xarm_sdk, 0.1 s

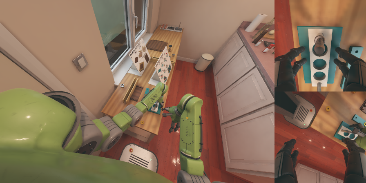R 378 -95 991, 2 12 -99, 85 53 9, 126, tips 18 -74 147, 18 74 147, -18 74 147, -18 -74 147. L 557 16 819, 1 0 -100, -5 100 0, 82, tips 18 48 147, 18 -50 146, -18 -48 146, -18 48 146. Base. Camera 101 26 1608, 55 22 -81, 37 -93 0
right.set_servo_cartesian([378.4, -95.0, 991.2, 175.1, -5.1, 122.3])
right.set_gripper_position(850)
right.move_thumb(18.4, -73.8, 146.7)
right.move_index(18.4, 73.6, 146.7)
right.move_middle(-18.4, 73.6, 146.7)
right.move_ring(-18.4, -73.6, 146.7)
left.set_servo_cartesian([557.1, 16.1, 819.2, 179.7, 0.3, -177.0])
left.set_gripper_position(553)
left.move_thumb(18.5, 48.5, 146.8)
left.move_index(18.4, -49.6, 146.3)
left.move_middle(-18.4, -47.6, 146.4)
left.move_ring(-18.4, 48.2, 146.4)
base.move(0.0, 0.0, 0.0)

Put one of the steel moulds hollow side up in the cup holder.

right.set_servo_cartesian([378.3, -94.8, 991.2, 175.1, -5.1, 122.3])
left.set_servo_cartesian([559.3, 21.7, 851.6, 178.8, 0.5, -180.3])
left.set_gripper_position(550)
left.move_thumb(18.5, 48.6, 146.9)
left.move_index(18.4, -49.5, 146.3)
left.move_middle(-18.4, -48.4, 146.9)
left.move_ring(-18.4, 47.9, 146.4)
base.move(0.0, 0.2, 0.0)
